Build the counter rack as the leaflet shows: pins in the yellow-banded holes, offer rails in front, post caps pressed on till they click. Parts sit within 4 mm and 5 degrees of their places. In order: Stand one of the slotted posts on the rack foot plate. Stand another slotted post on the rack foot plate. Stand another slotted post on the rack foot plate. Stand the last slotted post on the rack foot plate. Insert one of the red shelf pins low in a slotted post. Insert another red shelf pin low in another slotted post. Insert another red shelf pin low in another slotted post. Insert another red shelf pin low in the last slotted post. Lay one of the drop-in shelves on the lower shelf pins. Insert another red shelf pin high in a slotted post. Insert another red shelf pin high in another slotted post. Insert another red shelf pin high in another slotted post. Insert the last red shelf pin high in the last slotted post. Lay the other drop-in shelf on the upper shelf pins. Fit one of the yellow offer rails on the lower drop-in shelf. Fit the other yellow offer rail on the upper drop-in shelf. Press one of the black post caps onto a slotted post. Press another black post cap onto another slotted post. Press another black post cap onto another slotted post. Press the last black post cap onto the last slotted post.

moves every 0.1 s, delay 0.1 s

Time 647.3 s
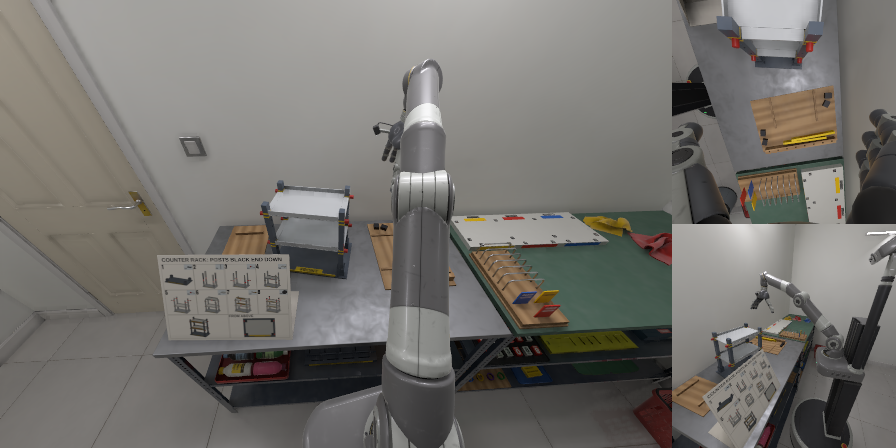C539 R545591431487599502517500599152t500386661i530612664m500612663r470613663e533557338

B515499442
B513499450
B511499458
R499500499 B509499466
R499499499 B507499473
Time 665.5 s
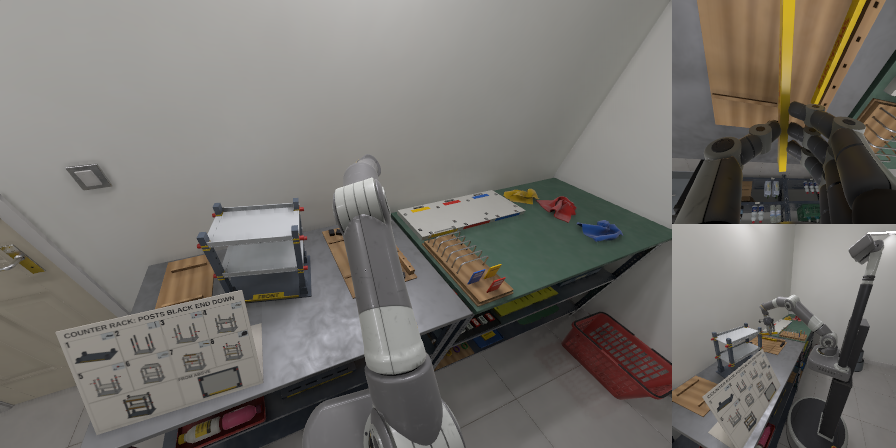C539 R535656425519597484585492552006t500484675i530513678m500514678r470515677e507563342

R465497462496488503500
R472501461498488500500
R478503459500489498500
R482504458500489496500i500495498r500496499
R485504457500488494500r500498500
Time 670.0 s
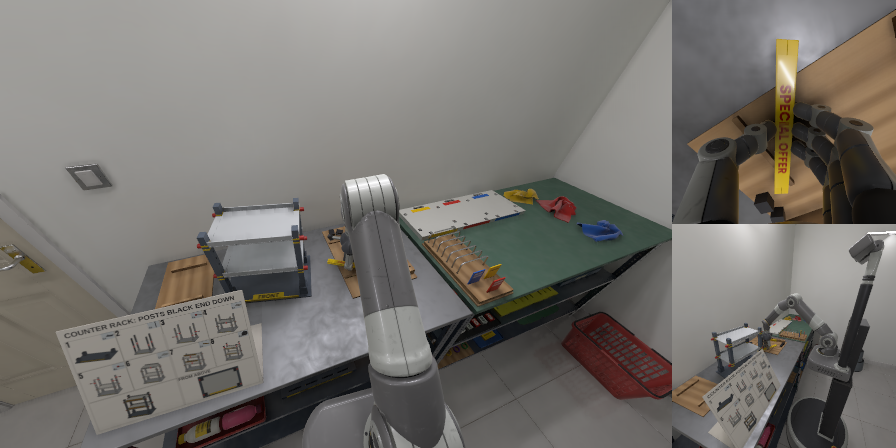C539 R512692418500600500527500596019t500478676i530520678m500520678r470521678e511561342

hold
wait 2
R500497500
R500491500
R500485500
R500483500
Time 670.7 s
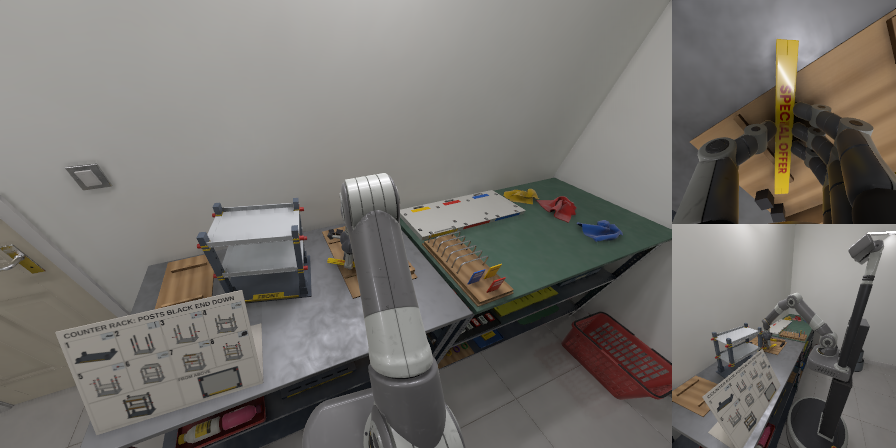C539 R512689418500600500527499596019t500478676i530520678m500520678r470521678e511560340

R500488500
R500495500
hold
hold
hold
R497490501503497502500
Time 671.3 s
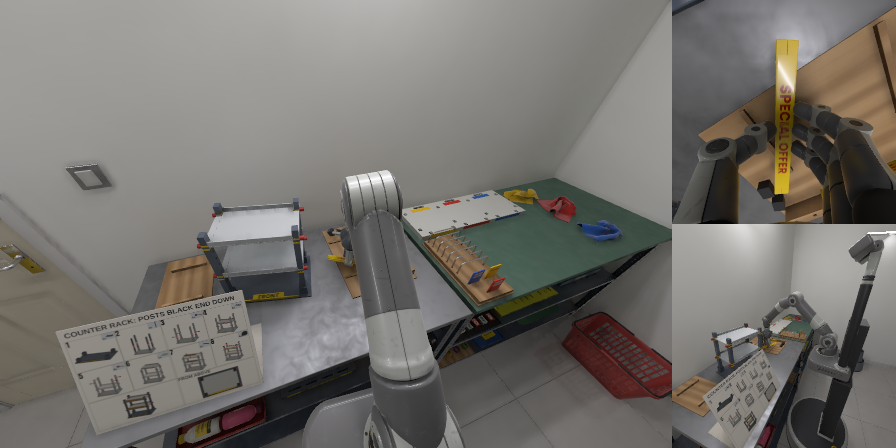C539 R512685418500600500527499596019t500478676i530520678m500520678r470521678e511557339

R494481502506493505500
R492479502510489508500
R489483503513485511500
R488486504515484511500
R488488504515484511500
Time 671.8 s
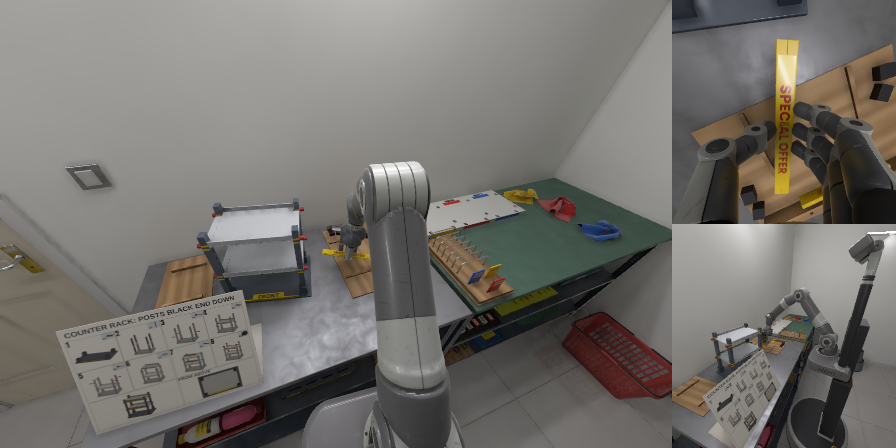C539 R507676420486598516509485598019t500478676i530520678m500520678r470521678e519549332

R489488504514485511500
R491487505513486511500
R491485504512486511500
R491483504511486511500
R492480504511486511500
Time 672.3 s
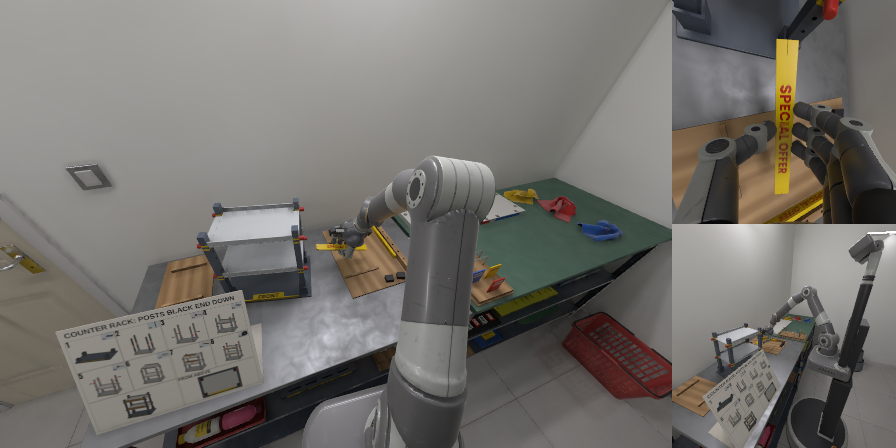C539 R501669423461587532487461591019t500478676i530520678m500520678r470521678e538545326

R492475506511486512500
R492468506511484513500
R491460507512482514500
R490454506512481515500
R488450506512481516500
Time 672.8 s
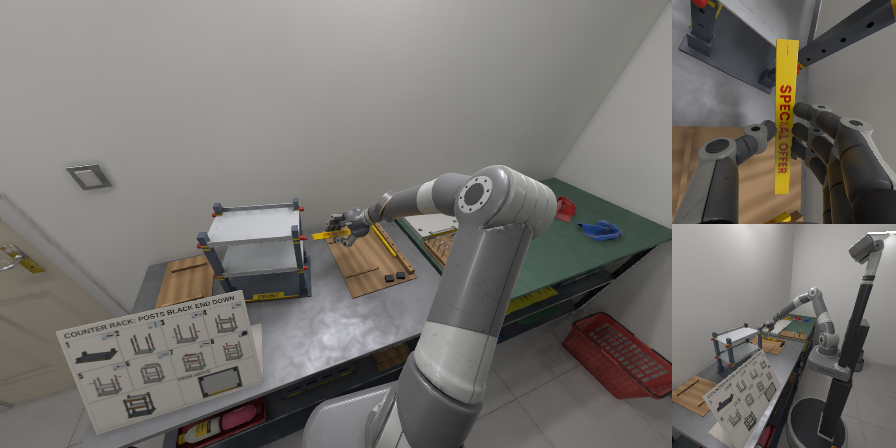C539 R495651426435568533473438574019t500478676i530520678m500520678r470521678e558549323

R483448504514483516500
R478448501515485516500
R473449496516486516500
R470453491517487517500
R471460486516486517500
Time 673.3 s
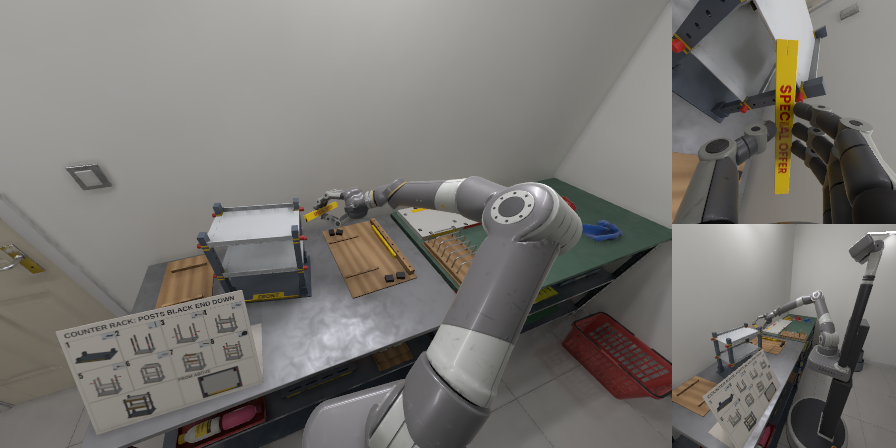C539 R483623425411539525475414544019t500478676i530520678m500520678r470521678e573556322

R475467482515485517500
R478473479514483517500
R481478476513482516500
R483484475512482516500t500513495i500492497m500490496
R485489476511483515500
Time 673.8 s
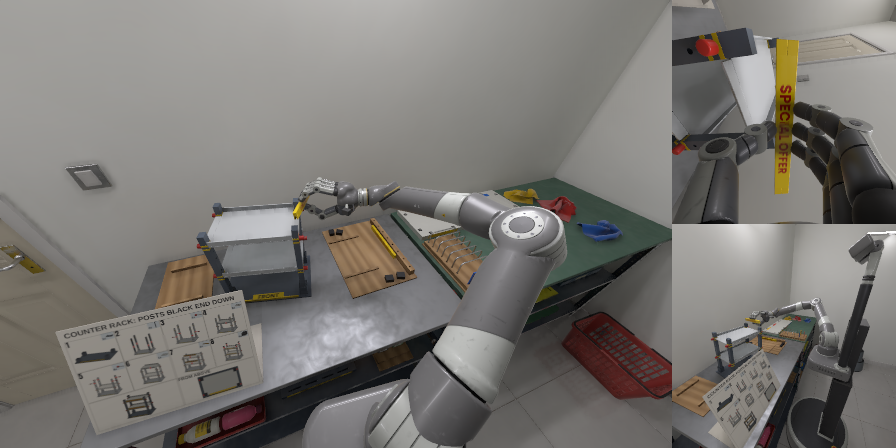C539 R470606413400507502493401514019t500478676i530520678m500520678r470521678e584572328

R488498482508487511500
R491505488505491507500
R495505494502495504500
R499502498501498502500
hold
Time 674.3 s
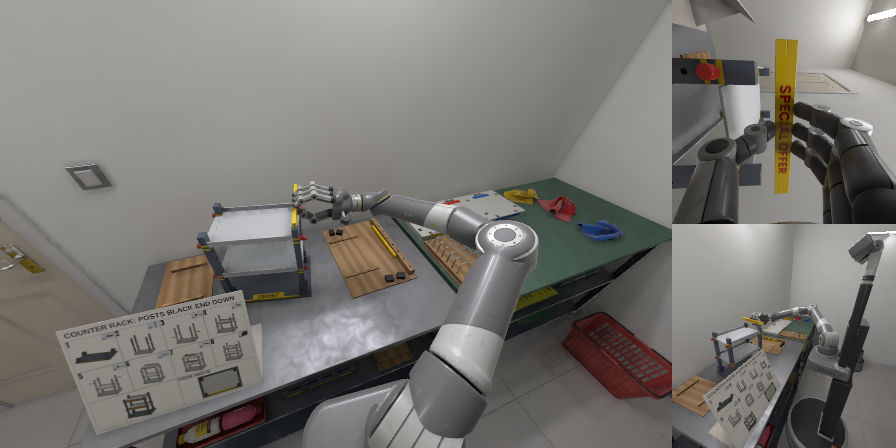C539 R465606406401494485506400502018t500478676i530520677m500520678r470521678e585587336

hold
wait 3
R499501500
hold
hold
hold
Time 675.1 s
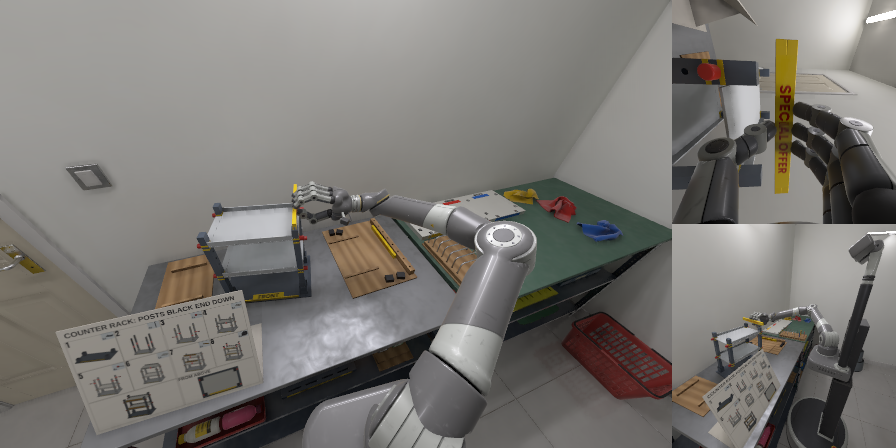C539 R465606406401493484506400502018t500478676i530520677m500520678r470521678e585587336

R499507499
R497514499499499500500
R497513500
R499508500500500500500
R500504500
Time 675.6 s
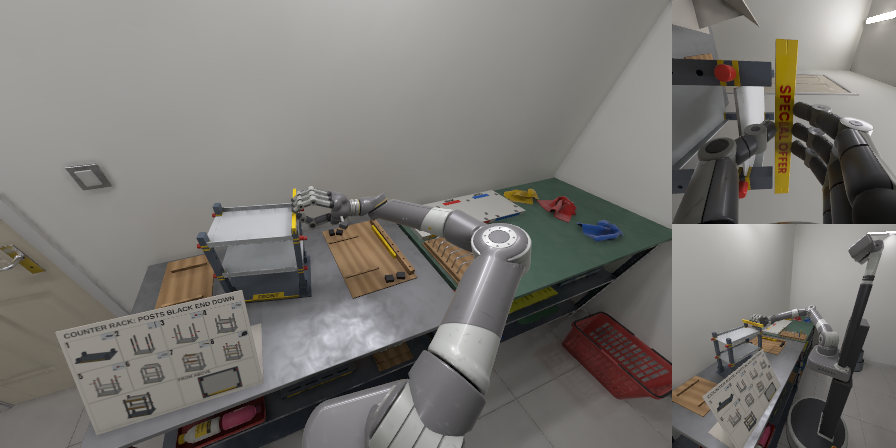C539 R464611406402493484507400503018t500478676i530520677m500520678r470521678e585590337

hold
hold
hold
hold
hold
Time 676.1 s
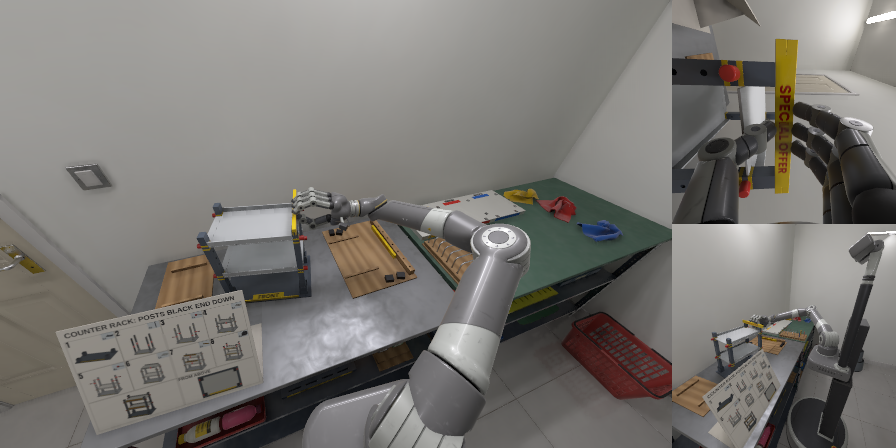C539 R464612406402493484507400503018t500478676i530520677m500520678r470521678e585591338

Rt500508498i500496499m500494498r500495498
Rt500501500i500499500m500499500r500499500
Rt500499500i500501500m500501500r500501500
Rt500498500i500503500m500503500r500503500
Rt500497500i500504500m500504500r500504500
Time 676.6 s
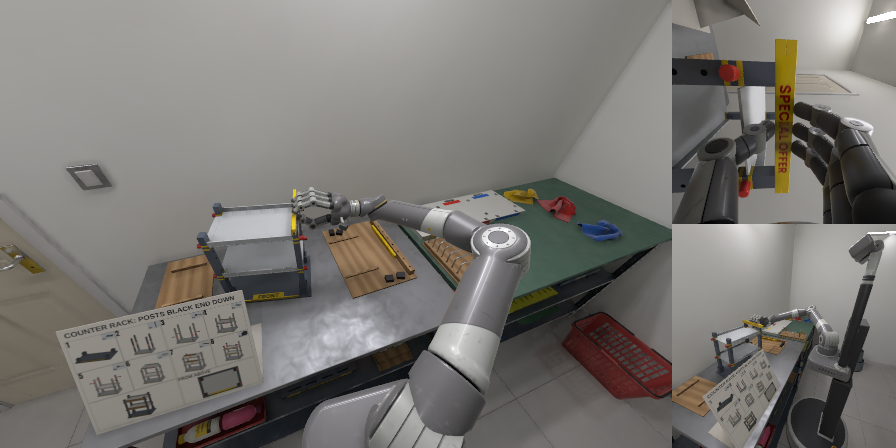C539 R464612406402493484506400503022t500476676i530521678m500521678r470522678e585590338

Rt500495500i500505500m500505500r500505500
Rr500503500
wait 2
Ri500501500
hold
Rr500501500
hold
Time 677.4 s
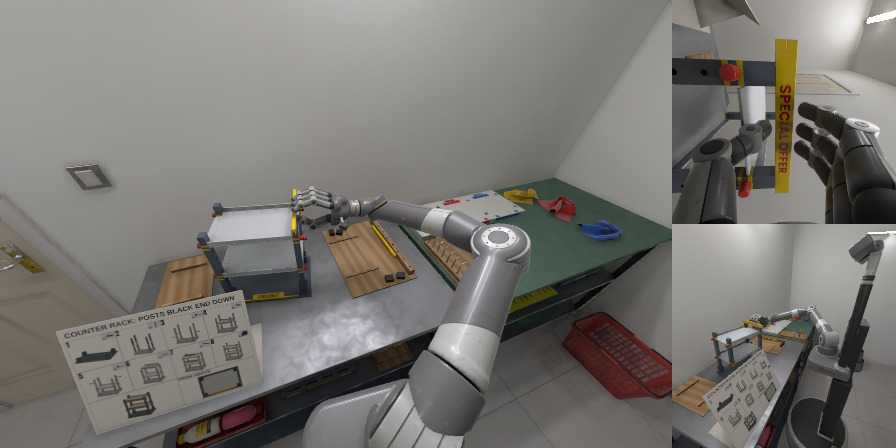C539 R464612406402493484506400503032t500471676i530527678m500527678r470527678e585590338

hold
R504500500
R513500501
R521500502e506498494
R523500503e506498494
R518500502
R509500501
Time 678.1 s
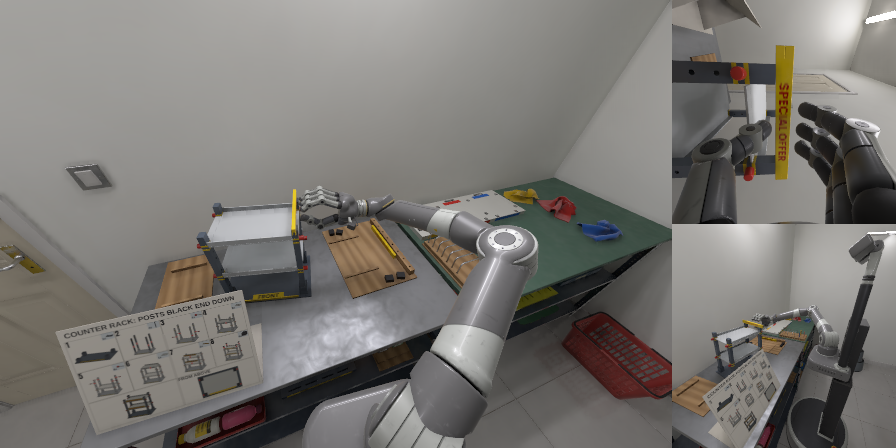C539 R472612407402493484506400503032t500471676i530527678m500527678r470527678e588590335

hold
hold
hold
R503493501501500496500t500506500i500496500m500494500r500495500
R505487502502500492500
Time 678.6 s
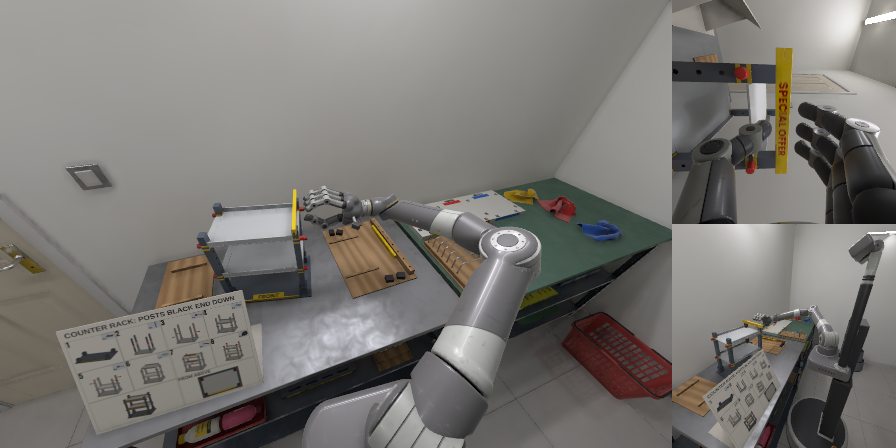C539 R474612407402493484506400503032t500471676i530527678m500527678r470527678e589590335

R499486502502500487500i500496500r500495500
R493489503502500483500t500502499i500499500m500499499r500499500
R489490502503500482500t500505498i500498499m500497499r500498499
R490490502504500481500t500501500i500498500m500500499r500499500
R492488501503500481500t500499500m500500501
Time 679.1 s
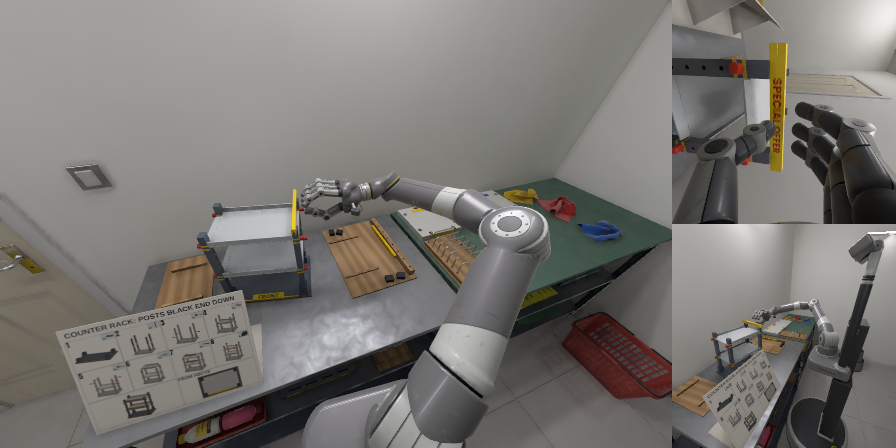C539 R473606408403519484481402499020t500477675i530523678m500521678r470522678e580573331

R492487501503500481500t500498501m500501501
R493487500503500481500
R493487500503500481500
R493488500503500481500
R492489500502500481500
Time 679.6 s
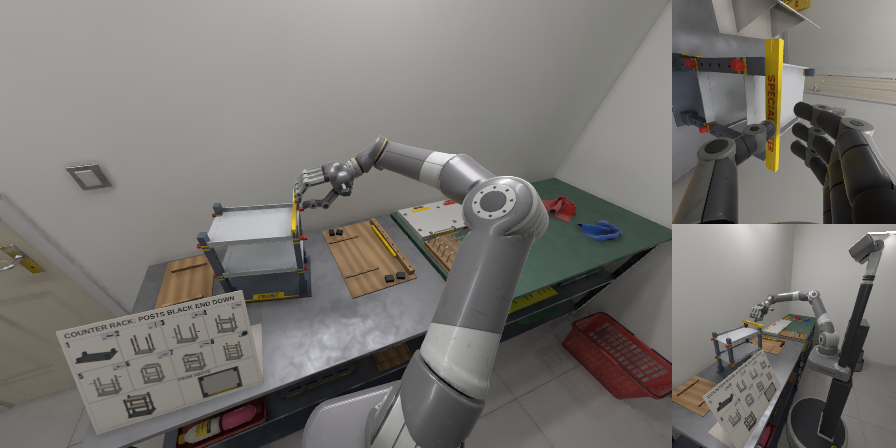C539 R469600409416553486448415494021t500477676i530521678m500521678r470521678e564555327

R492490500502500481500
R492491500503500481500
R492491499503501481500
R492492498503501481500
R492493498503501481500
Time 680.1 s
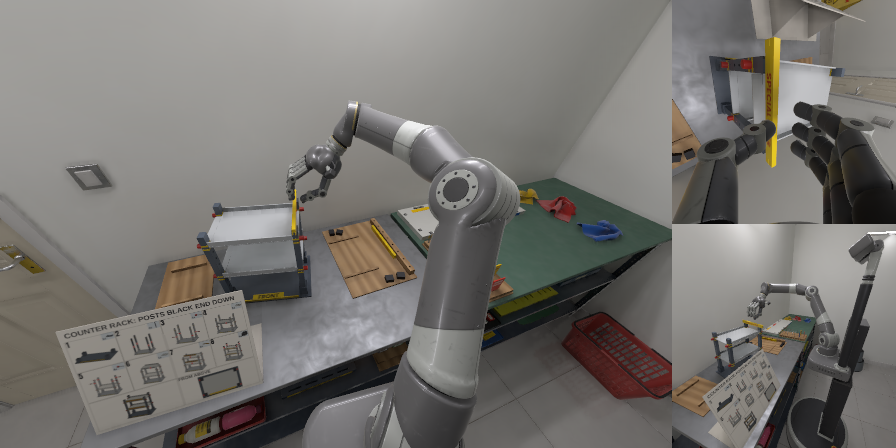C539 R466596409440579490421439491021t500477676i530521678m500521678r470521678e546546325

R492494498504501481500
R492496498504500482500
R493500497503500483500
R495507498503501486500
R496511499502500490500
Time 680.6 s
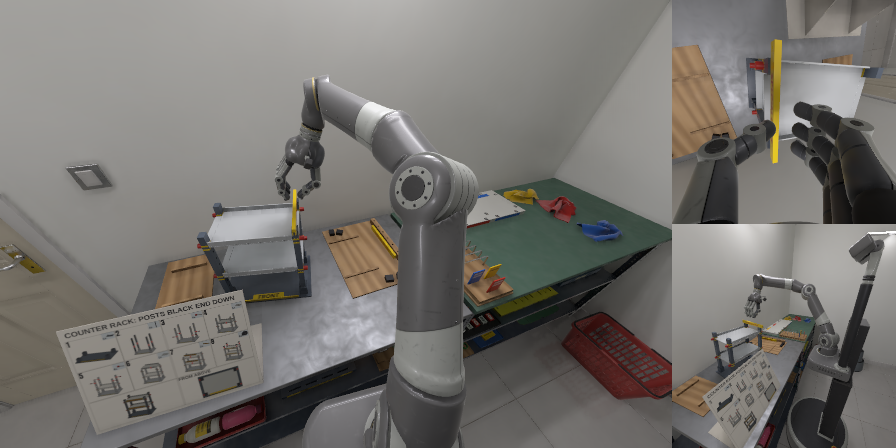C539 R462593408470595496405469489021t500477676i530521678m500521678r470521678e530544325

R498508499501500495500
hold
hold
hold
R501509500t500501499i500501500m500499499
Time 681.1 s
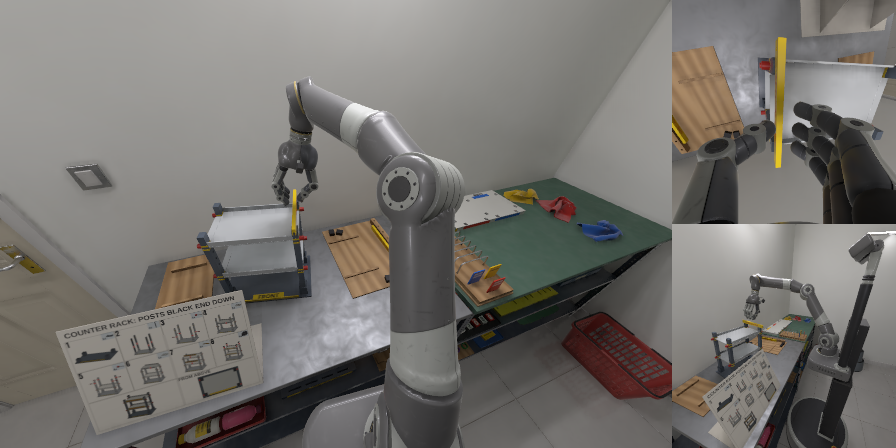C539 R461597408479598498403478489021t500477676i530521678m500521678r470521678e526544325

R501517500500499500500t500504499i500499500m500497499r500499500
R501518500t500501500i500501500m500499500r500501500
R501516499t500503500i500499500m500499500r500499500
R500514499t500499500m500501500
R500511500t500503500i500497500m500496500r500496500
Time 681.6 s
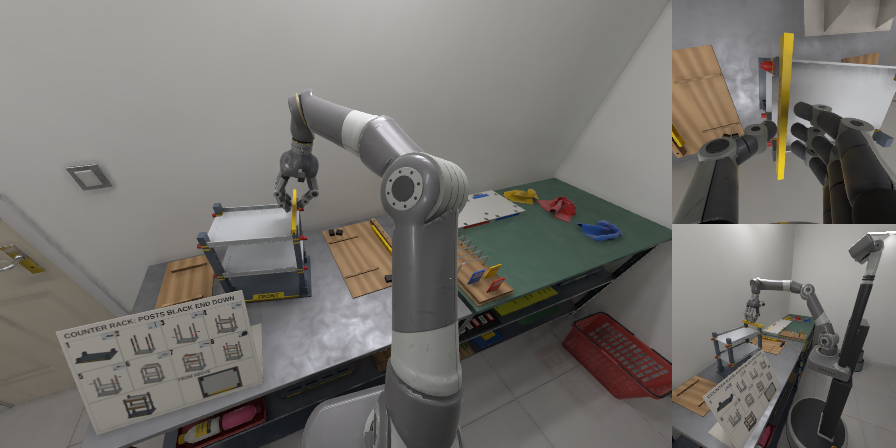C539 R462604407479598498403479488018t500479676i530521678m500520678r470521678e528544325

R499506500t500504500i500496500r500495500
R498501500i500496500m500496500
Rt500504500i500496500m500495500r500495500
Rt500504500i500496500m500495500r500495500
R500500500t500499500i500496500m500499500r500495500
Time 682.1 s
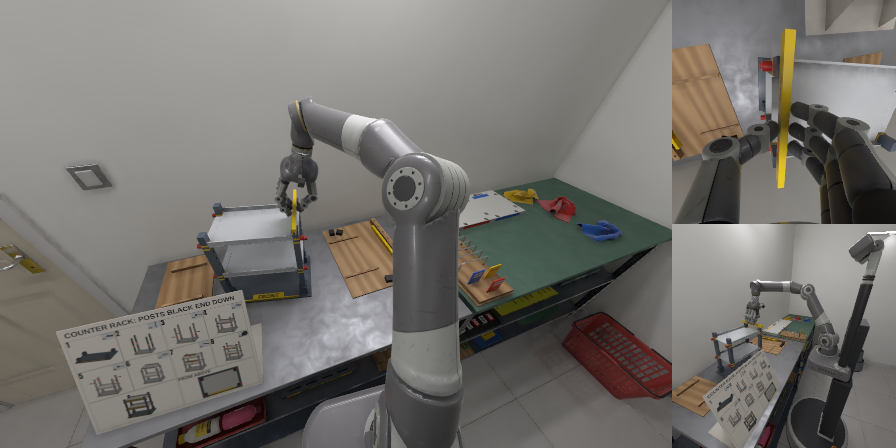C539 R461607407479598498403478488010t500482676i530516678m500516678r470516678e528544325

Rt500499500i500496500m500501500r500501500
Rt500504499i500499500m500497499r500499499
R500499500t500511496i500498499m500494498r500496498
R500491500t500515494i500495498m500492497r500492497
R500483500t500515494i500494497m500492497
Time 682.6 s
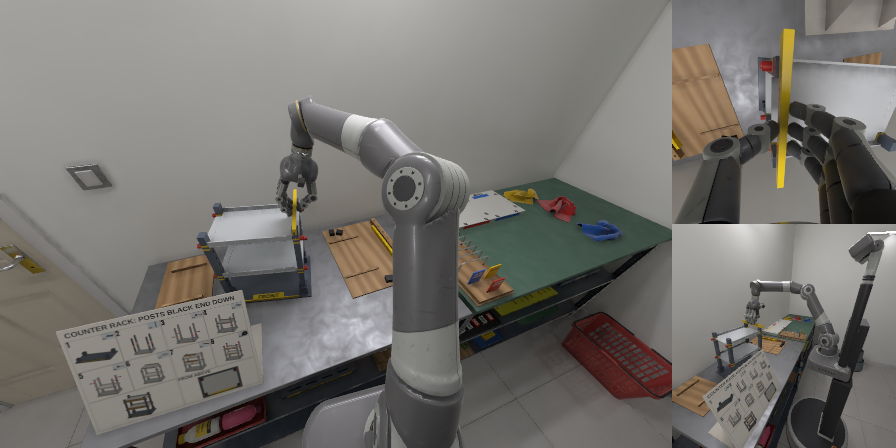C539 R461607407479598498403478488008t500483676i530514678m500514678r470514678e528544325

R500487499i500493497
Rm500492497
hold
hold
R500491493500503498500
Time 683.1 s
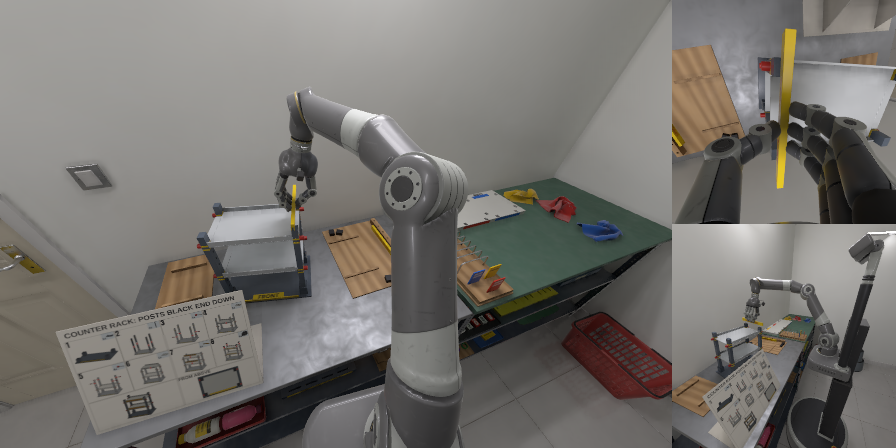C539 R461602407479598498403478488006t500484675i530514678m500514678r470514678e527544325

R500483484501507496500
R499485471503513493500
R498492462504517490500
R498499460505519489500
R499504462505519489500
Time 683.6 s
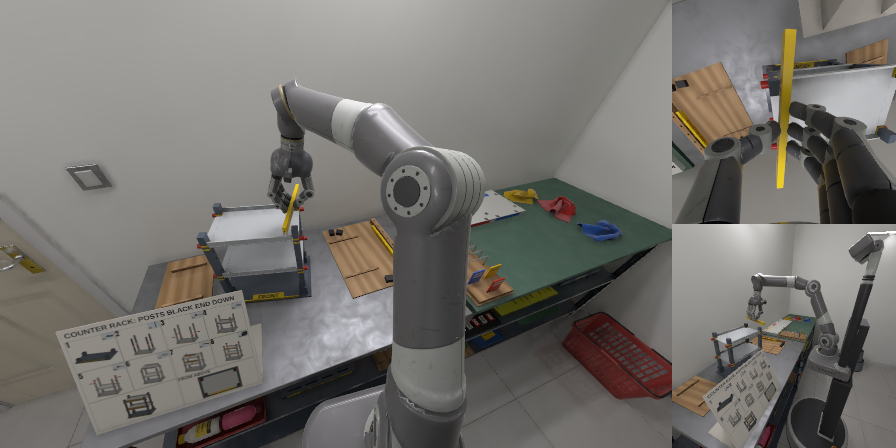C539 R461597396488599504401488506006t500484675i530514678m500514678r470514678e524536312

R501508464505519491500
R502512466505519493500
R503515469505518495500
R503518473506518496500
R504520475507518497500
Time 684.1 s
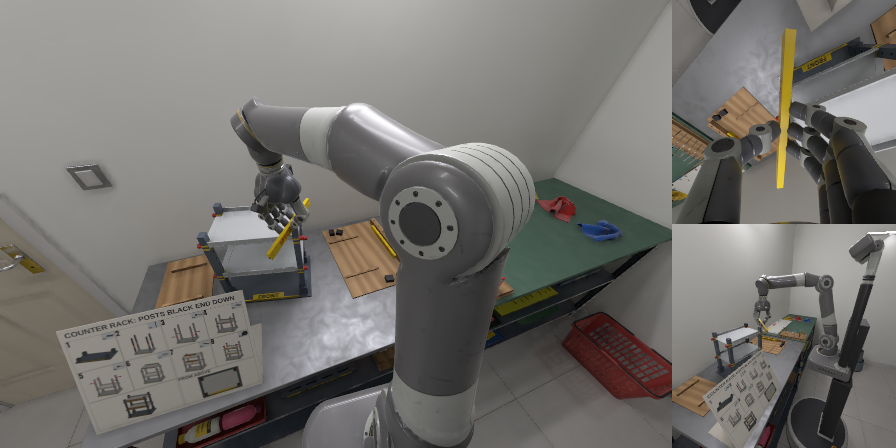C539 R462602377507599515409500541006t500484675i530514678m500514678r470514678e521528292

R504521476507517498500
R503522478507516498500
R501523481507515499500
R498524484507514499500
R496523485507512499500
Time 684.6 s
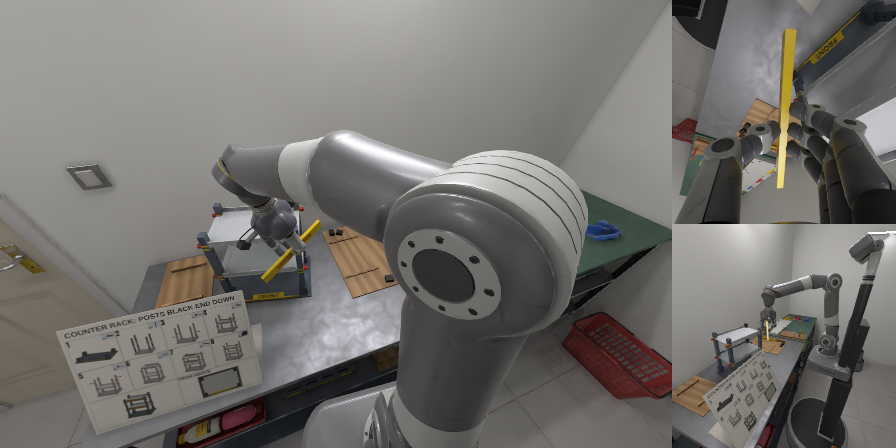C539 R464615365518595525426496567006t500484675i530514678m500514678r470514678e519526280

R493523487507511499500
R490523489507510499500
R486525492508508498500
R483525496508507499500
R480525500508508503500
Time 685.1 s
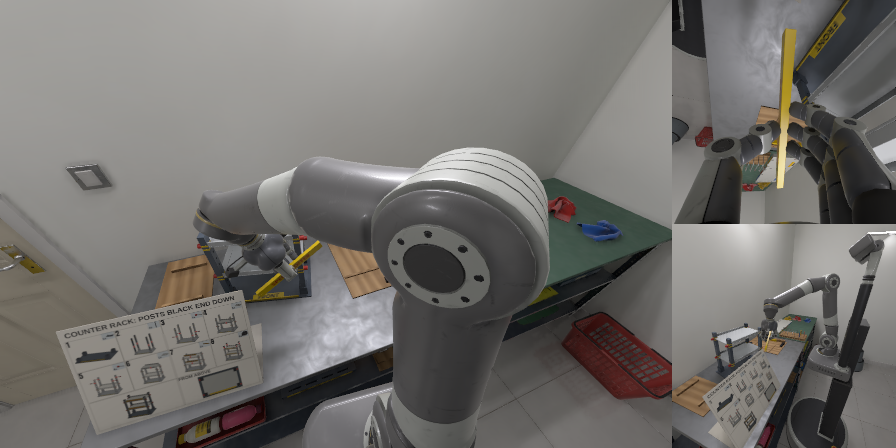C539 R459628359526590534441487580006t500484675i530514678m500514678r470514678e516527285

R478524504508509507500e491508525
R478521508508509512500e495507520
R478518514507510516500e498504513
R478515517506511520500
R478513519505510522500
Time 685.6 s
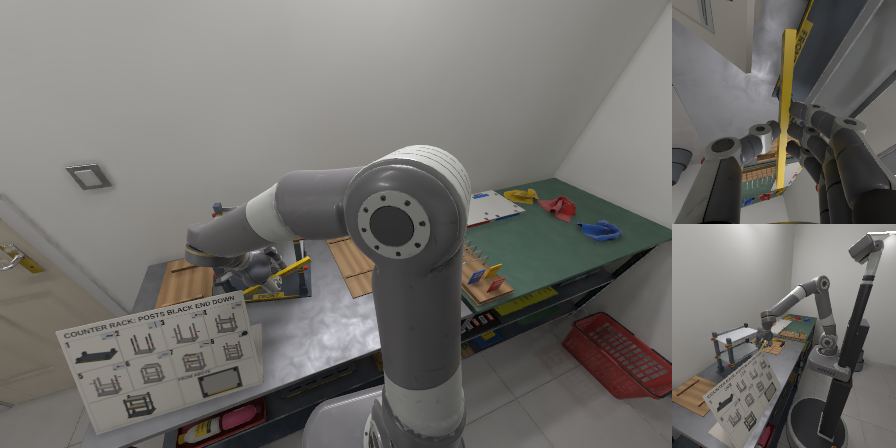C539 R447640362519588543460468586006t500484675i530514678m500514678r470514678e512530297

R477511519504509521500
R475510517504508518500
R475508513503505513500
R477505508502502508500
R487502504501501504500
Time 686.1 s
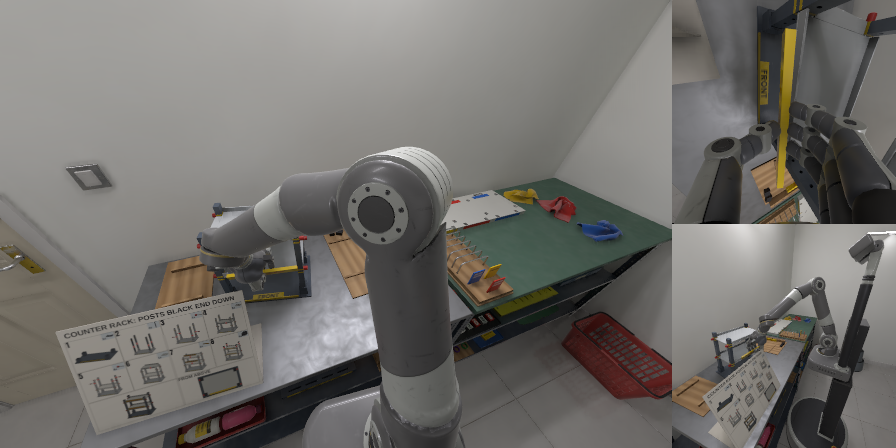C539 R433647371498588548487452587006t500484675i530514678m500514678r470514678e511533303

hold
hold
hold
hold
hold
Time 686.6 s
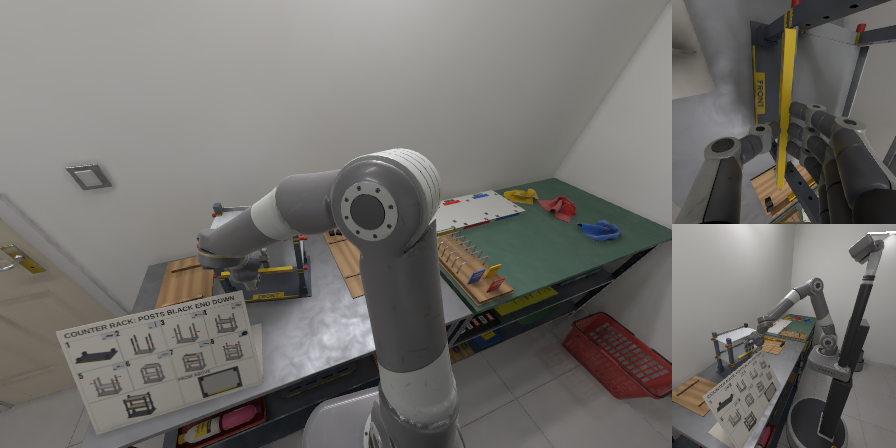C539 R430647372495587548490451587006t500484675i530514678m500514678r470514678e509534305

R500502504502499501500
R499505507504499501500
R499507508504500500500
R499507507503500500500
R499505507
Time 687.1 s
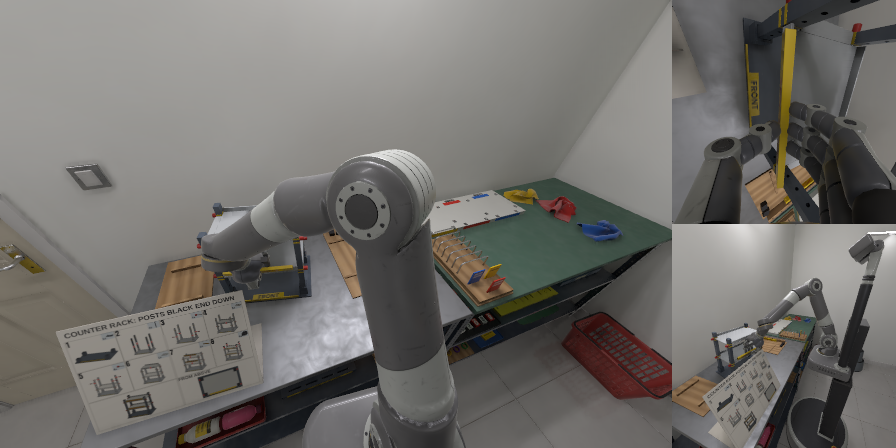C539 R429650375494585552489447584006t500484675i530514678m500514678r470514678e508534306

R500503508501500500500
R499502508
R499502506
R499502506
R500502506
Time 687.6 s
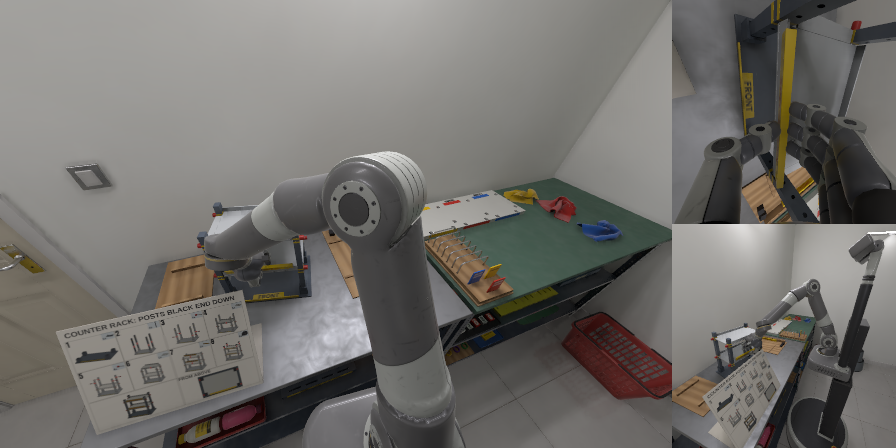C539 R429651379494584553489446584006t500484675i530514678m500514678r470513678e507536309

R500504506
R500506506
R500507506
R500508505t500512495i500491496m500491496
R501507503
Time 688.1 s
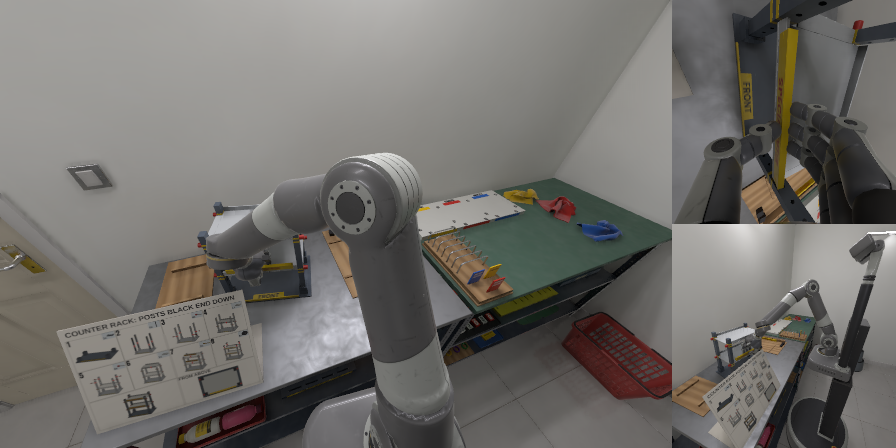C539 R428653381494585553489447584006t500485675i530515678m500515678r470515678e506537311

R501505499
R502503496
R502503495m500488496r500491497
R501503496
R501503498
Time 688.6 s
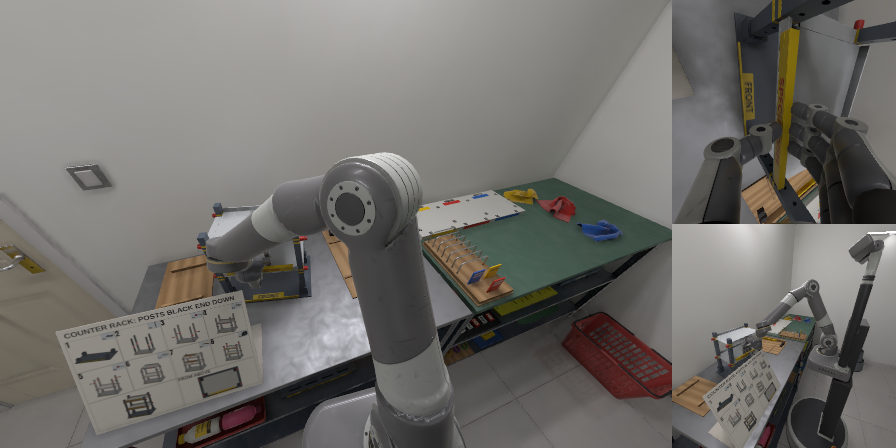C539 R429653379494584553489446584007t500486674i530516678m500516679r470516679e506537310

Rt500510497i500489496
hold
hold
R500500500
hold
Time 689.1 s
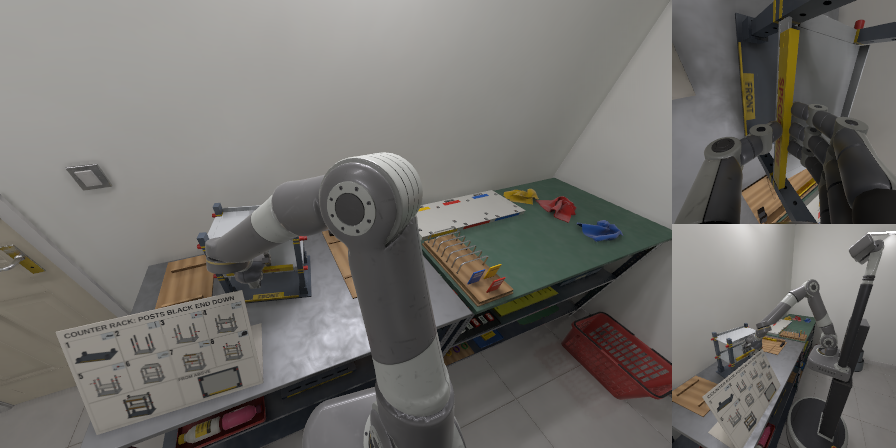C539 R429653379494584553489446584007t500486674i530517678m500516679r470516679e506537310

hold
hold
R500500500
hold
hold
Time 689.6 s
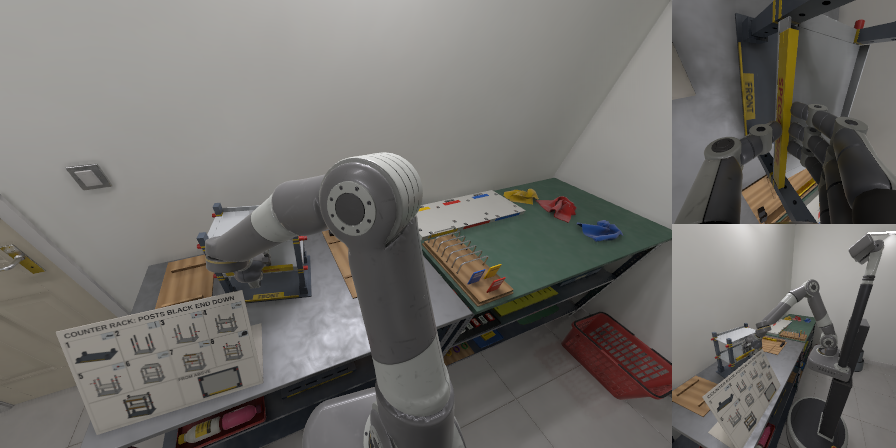C539 R429653379494585553489447584007t500485675i530516678m500516679r470516679e506537309

hold
Rt500507497i500491496m500491496r500492497
Rt500502499i500497499m500497499r500497499
Rt500499500i500501500m500501500r500501500
Rt500498500i500502500m500502500r500502500
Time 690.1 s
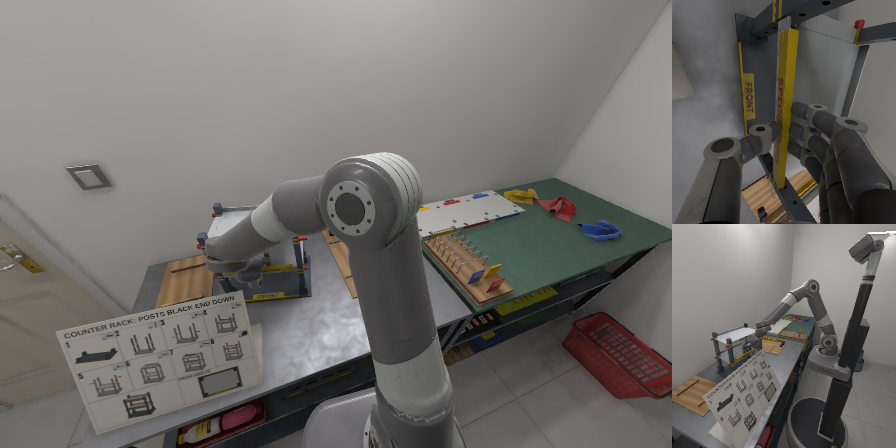C539 R429653379494585553489447584008t500485675i530517679m500516679r470516679e506537310

Rt500497500i500503500m500503500r500503500
Rt500495500i500504499m500504499r500504499
Rt500492501i500505499m500506499r500506499
Ri500503499m500504499r500504499
Ri500501500r500502500
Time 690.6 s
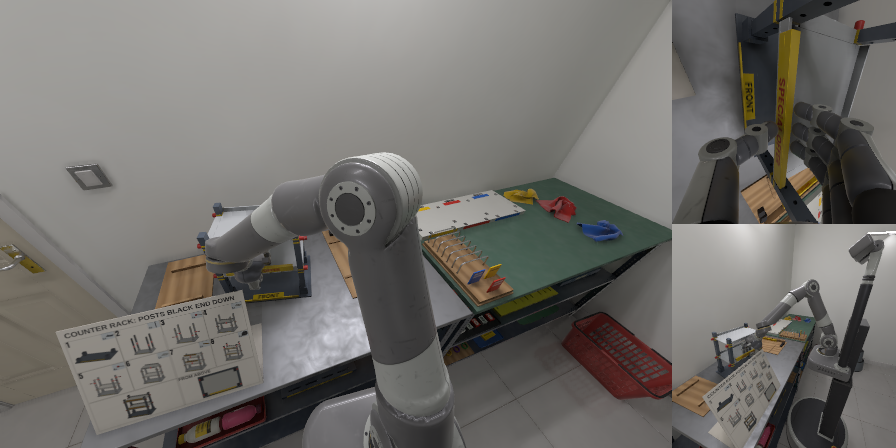C539 R429653379494584553489446584020t500479675i530522678m500522678r470522678e506537309

hold
hold
hold
R500499499m500499500
R501494495
R503489491499500500500
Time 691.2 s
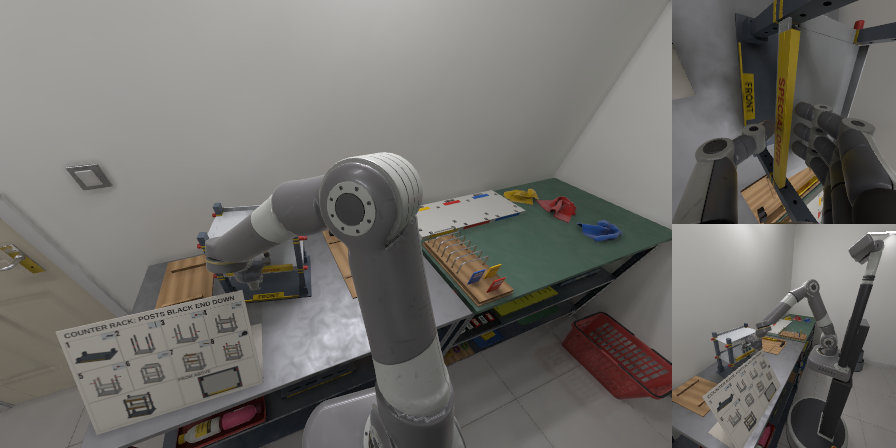C539 R429653379494584553489446584024t500476675i530522678m500523678r470523678e506537309

R508488489
R513490489499500500500
R518494491
R520496493
R520497494
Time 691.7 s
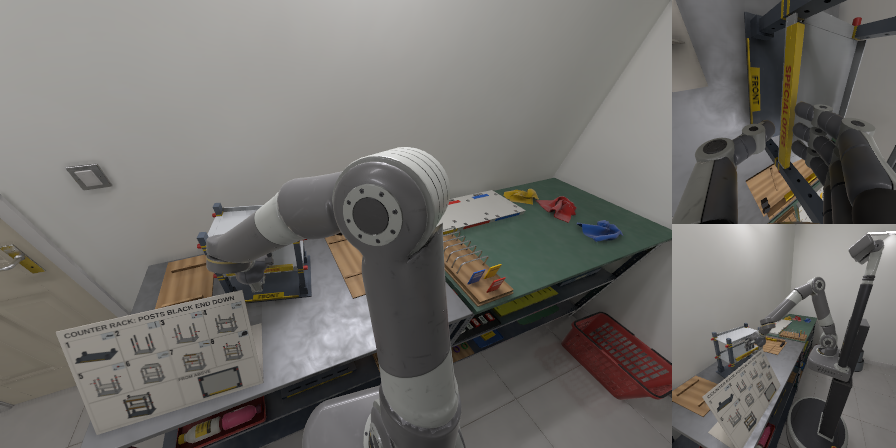C539 R434648373494585553489447584023t500476676i530522678m500522678r470523678e510532301

R518497495
R511499497
hold
hold
hold
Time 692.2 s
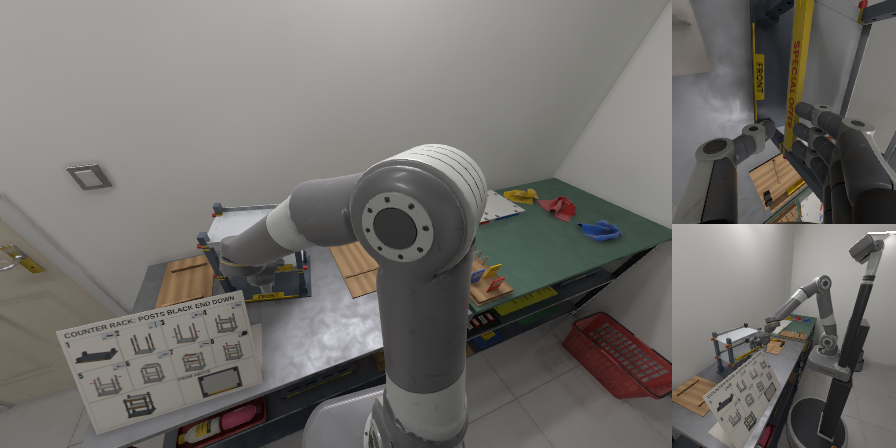C539 R441647371494585553489447584023t500476676i530522678m500522678r470523678e514529295

R512499497500502500500t500495500i500504500m500505500r500504500
R526500494500504500500t500492500i500508500m500508500r500508500
R539504489500508501500
R547509486499512501500t500495500
R553511491499514500500m500502500
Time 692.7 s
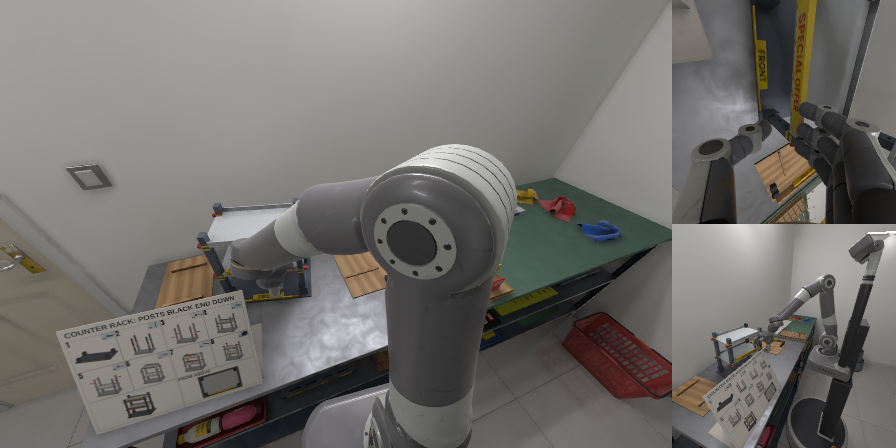C539 R451648368497585553495447585035t500470676i530528678m500529678r470529678e516527288

R555510499499514499500
R555508509500514498500
R554507517499513497500
R552506523499512496500
R551504527499511495500
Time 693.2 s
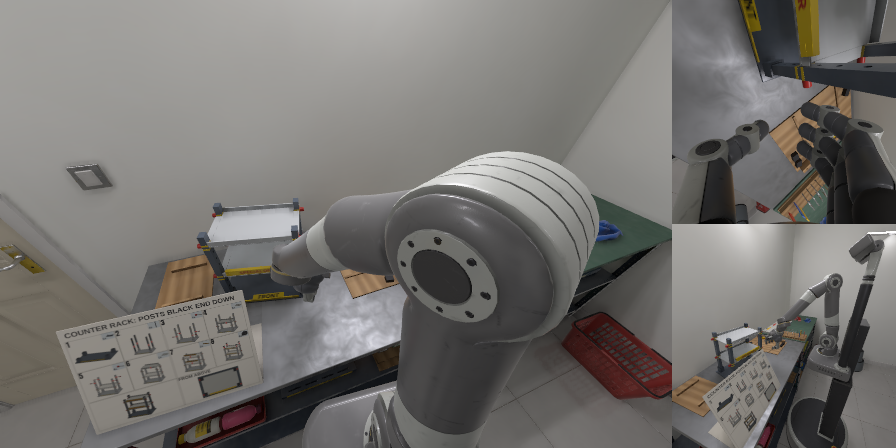C539 R481653370511585551516448584039t500467676i530530678m500530678r470531678e520526280

R549504530500510496500
R548505532500508497500
R547508534501507497500
R545509536501506498500e512508530
R542511538502503499500
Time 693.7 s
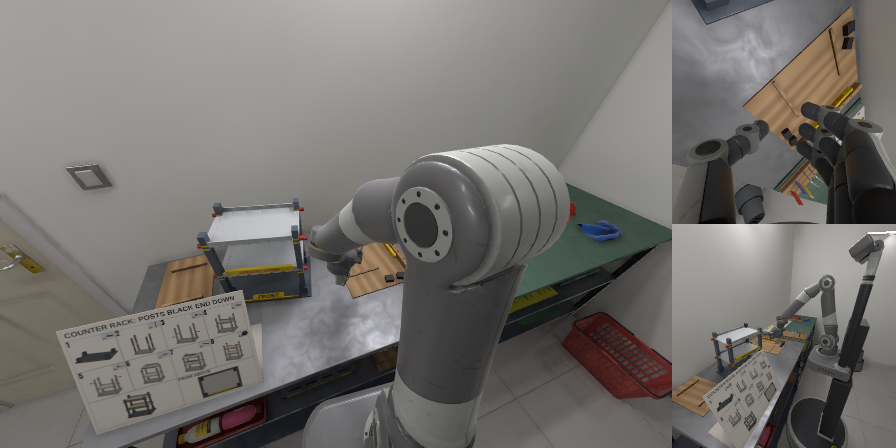C539 R509656386525585547528448581040t500467676i530530678m500530678r470531678e523528292

R541513540503502499500
R539514540503501500500
R539515540
R541514538502501502500
R544514536502502502500
